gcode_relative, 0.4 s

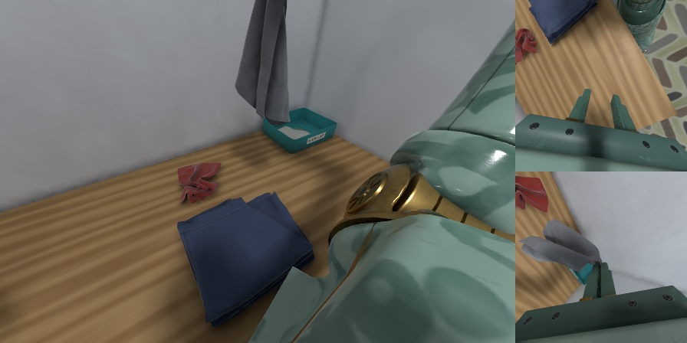R 410 -458 1349, 60 -46 -65, 57 -32 75, 3. L 480 213 1032, -8 -33 -94, -43 86 -27, 37. Base. Head -52 42. Camera 171 -66 1259, 46 -59 -67, -79 -61 0

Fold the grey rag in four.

T1 G91 G1 X31.9 Y56.6 Z0.9 A1.4 B-1.8 C6.5 S3.0
